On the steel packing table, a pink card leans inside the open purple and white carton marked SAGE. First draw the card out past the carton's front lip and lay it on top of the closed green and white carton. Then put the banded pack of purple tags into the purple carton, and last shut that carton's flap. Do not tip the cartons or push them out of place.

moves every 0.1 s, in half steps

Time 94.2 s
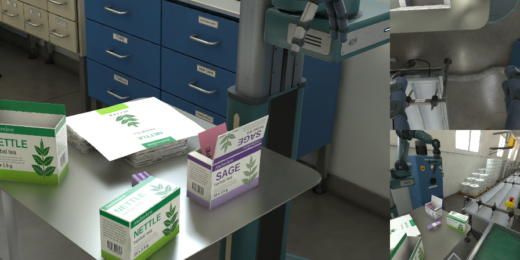C526 R556585520500600500571500571106t500437622i510562623m490562623e555513575

R503500501
R503504501
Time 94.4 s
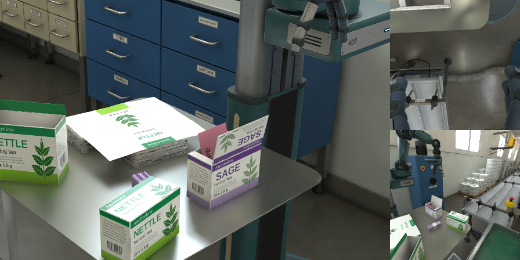C526 R556586520500600500571500571106t500437622i510562623m490562623e555513575

R503514501e500514500
R501526502e501530502
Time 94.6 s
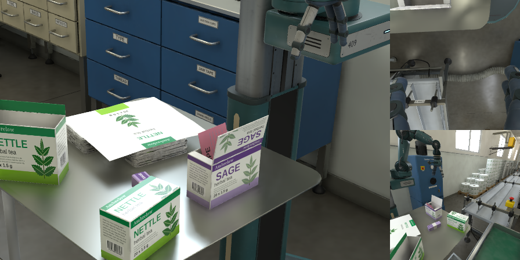C526 R556588520500600500571500571106t500437622i510562623m490562623e555514575

R501538502e501540502
R503548501e499542498
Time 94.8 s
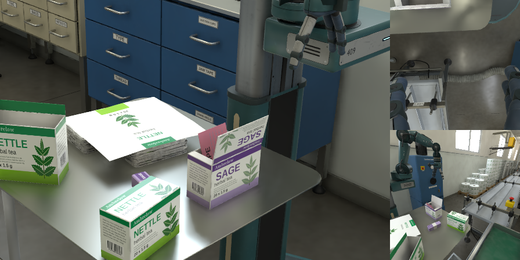C526 R556593520500600500571500571106t500437622i510562623m490562623e556518575

R503548501e499542498
R503544501e499542498
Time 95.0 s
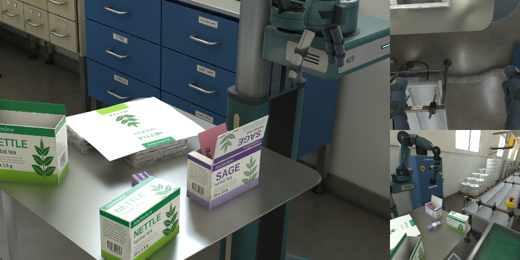C526 R556598520500600500571500571106t500437622i510562623m490562623e555523575

R503542501e500540500
R501538502e500540500
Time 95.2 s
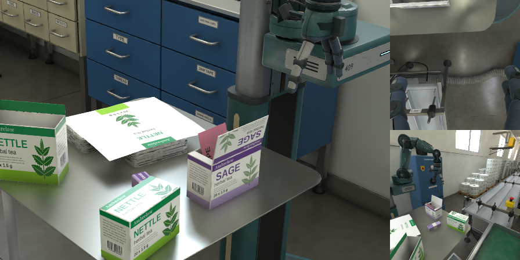C526 R556603520500600500571500571106t500437622i510562623m490562623e555528575

R501536502e501540502
R503540501e500540500
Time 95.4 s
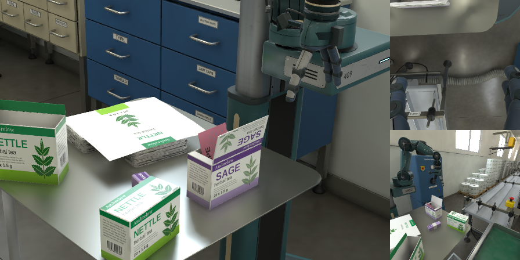C526 R556607520500600500571500571106t500437622i510562623m490562623e555532575

R503538501e500540500
R503538501e500540500
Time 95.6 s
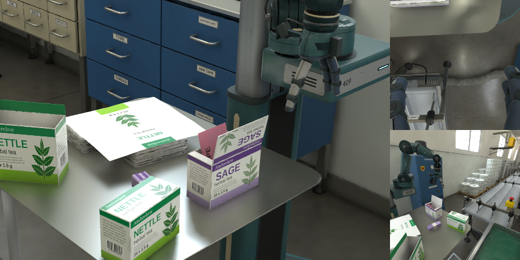C526 R556612520500600500571500571106t500437622i510562623m490562623e555537575

R503540501e500540500
R501536502e501540502
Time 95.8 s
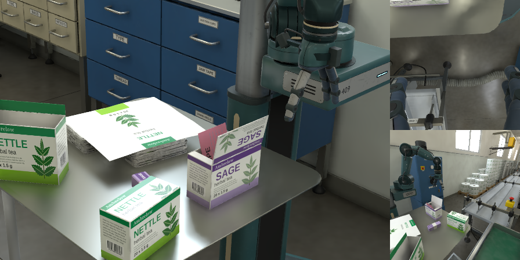C526 R556616520500600500571500571106t500437622i510562623m490562623e555541575

R501524502e500538504
hold
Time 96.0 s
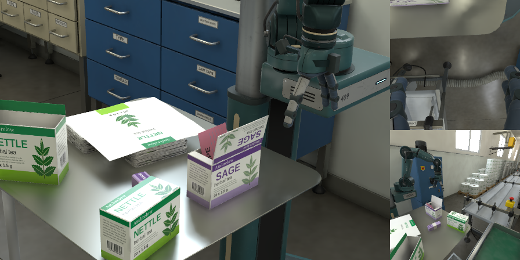C526 R556618520500600500571500571106t500437622i510562623m490562623e555545576

hold
hold
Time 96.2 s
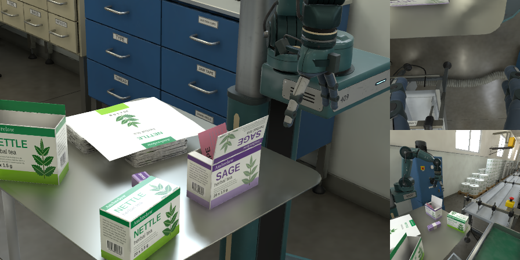C526 R556618520500600500571500571106t500437622i510562623m490562623e555546576

hold
hold
R495500504498520501500t500503500i500497500m500497500
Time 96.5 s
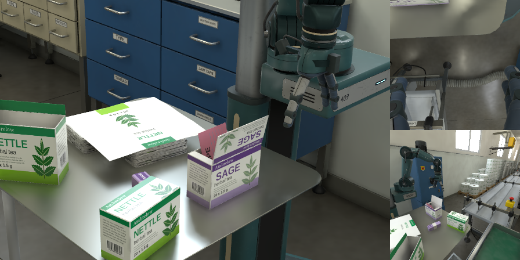C526 R556618520500600500571500571106t500437622i510562623m490562623e555546576

R488500507498540501500t500512500i500489500m500489500
R482500510498556501500i500488500m500488500
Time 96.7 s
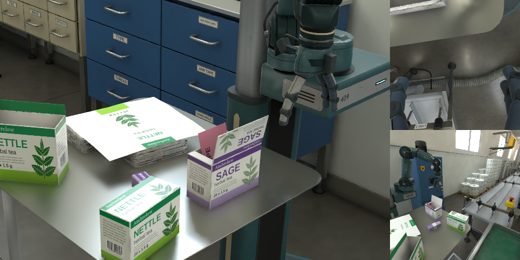C526 R554618521500600500580500559103t500441623i510558624m490558624e555545577

R480498509498566501500t500510499i500489499m500489499
R479498511498572501500t500507499i500490499m500490499
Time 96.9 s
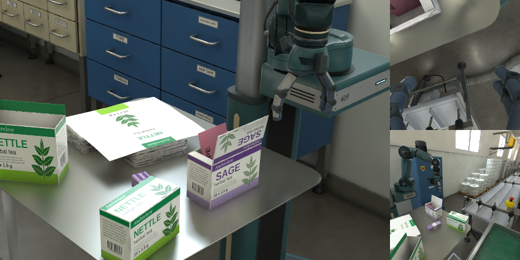C526 R552618522500600499593501537087t500448622i510550624m490550624e555545578

R477500512497574503500t500506500i500489500m500489500
R477500512497576503500t500506500i500488500m500488500
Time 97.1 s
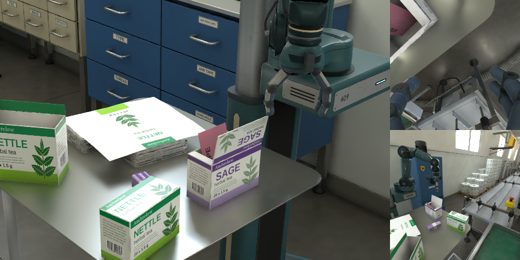C526 R549618523498600498600502510078t500452622i510544623m490544623e555545579

R477498512499576503500t500506500i500488500m500488500
R477498512500576504500t500507500i500488500m500488500
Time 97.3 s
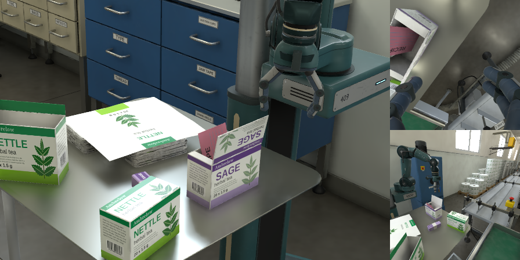C526 R546618524497600498598503480067t500455622i510537623m490537623e556545580

R479500511500574504500t500508500i500488500m500488500
R478500509502574504500t500509500i500489500m500489500
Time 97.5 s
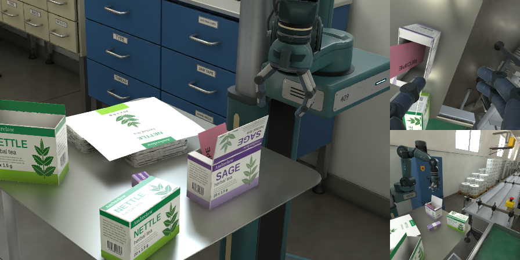C526 R544618526495600499588504453057t500460622i510531623m490531623e556545580

R476498510501576502500t500509500i500495500m500495500
R477498512501576502500t500509500i500495500m500495500
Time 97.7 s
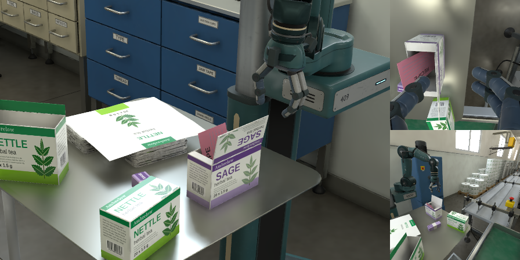C526 R541618527494600501571505430046t500465622i510525623m490525623e556545579

R477500512503576503500t500511500
R476500510503574503500t500508499i500492499m500492499
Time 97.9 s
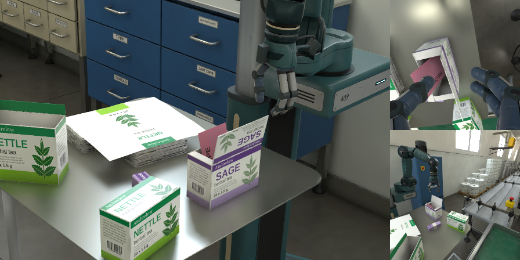C526 R538618528494600504548506412039t500470622i510524623m490524623e557545578

R476498510503574503500t500502500i500499500m500499500
R477498512503576501500t500507499i500496499m500496499e490502491
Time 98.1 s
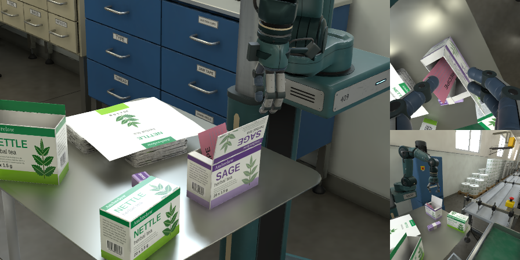C526 R535618529495600507521508403032t500474622i510520623m490520623e556545577

R477498512503576501500t500502500i500502500m500502500e486504493
R477498512503574501500i500502500m500502500
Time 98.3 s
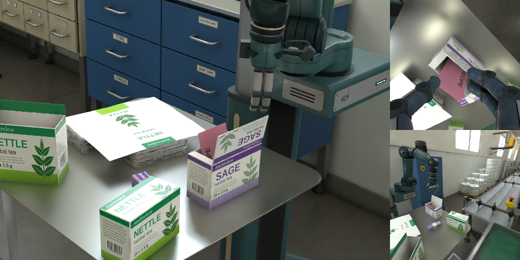C526 R532618530497600509492509401029t500477622i510520623m490520623e555545576

R477498512504574498500
R477500512504576498500
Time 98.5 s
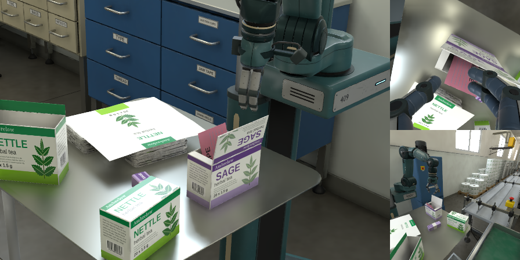C526 R530618531501599511465510407031t500477622i510522623m490522623e554546575

R474500511502576499500
R477500512502574499500
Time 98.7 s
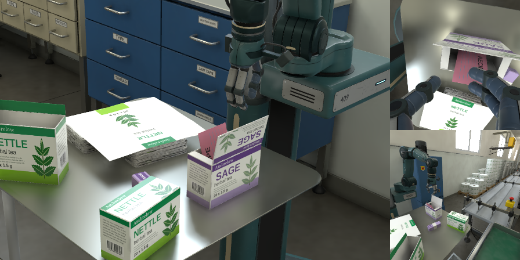C526 R527618533505599511439512422031t500477622i510522623m490522623e552546574

R475498513501574497500
R477498512501576497500
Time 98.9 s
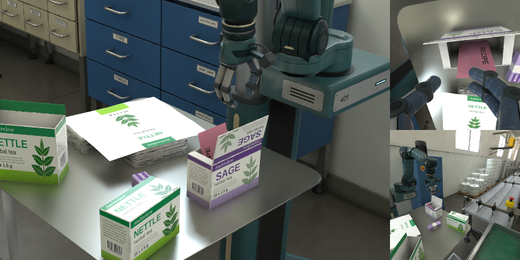C526 R524618534509599510420513442031t500477622i510522623m490522623e551546574

R477498512501576497500
R477498512499574498500
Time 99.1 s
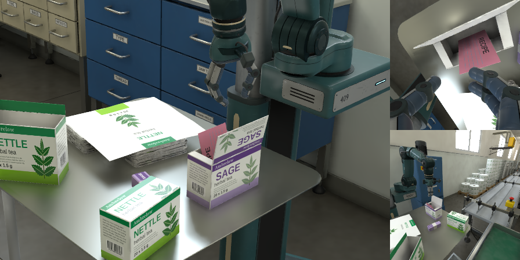C526 R521618535513599507406514468031t500477622i510522623m490522623e550546574

R475500513499574498500
R478500514499574498500
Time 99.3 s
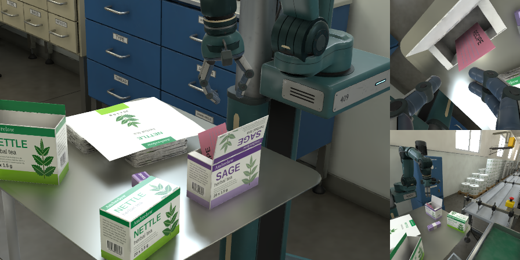C526 R518618536515599503401515496031t500477622i510522623m490522623e549546575

R479502511497574499500
R479506511497574499500
